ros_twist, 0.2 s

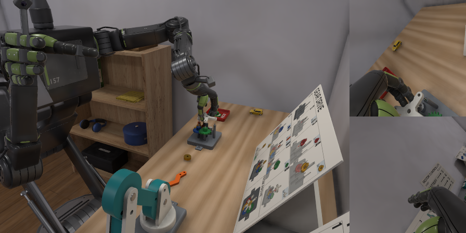R 538 -248 428, 95 32 -2, 32 -92 23, 96, tips 15 -12 123, 21 106 124, 4 106 125, -13 107 122, -28 104 102. L 511 277 107, 2 0 -100, -25 -97 0, 29, tips 14 -24 124, 24 -69 125, 6 -68 126, -10 -43 56, -22 -42 51. Base. Camera 878 -458 491, -52 74 -43, 82 57 -1

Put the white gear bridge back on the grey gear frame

right_twist: {linear: {x: 0.000, y: 0.000, z: 0.000}, angular: {x: 0.00, y: 0.00, z: 0.00}}
right_gripper: {position: 0.096}
right_thumb: {thumb_x: 0.000, thumb_y: 0.000, thumb_z: 0.000}
right_index: {index_x: 0.000, index_y: 0.000, index_z: 0.000}
right_middle: {middle_x: 0.000, middle_y: 0.000, middle_z: 0.000}
right_ring: {ring_x: 0.000, ring_y: 0.000, ring_z: 0.000}
right_little: {little_x: 0.000, little_y: 0.000, little_z: 0.000}
left_twist: {linear: {x: 0.000, y: 0.003, z: -0.036}, angular: {x: -0.01, y: -0.01, z: 0.01}}
left_gripper: {position: 0.015}
left_thumb: {thumb_x: 0.000, thumb_y: 0.000, thumb_z: 0.000}
left_index: {index_x: 0.000, index_y: 0.000, index_z: 0.000}
left_middle: {middle_x: 0.000, middle_y: 0.000, middle_z: 0.000}
left_ring: {ring_x: 0.000, ring_y: 0.000, ring_z: 0.000}
left_little: {little_x: 0.000, little_y: 0.000, little_z: 0.000}
cmd_vel: {linear: {x: 0.000, y: 0.000}, angular: {z: 0.00}}
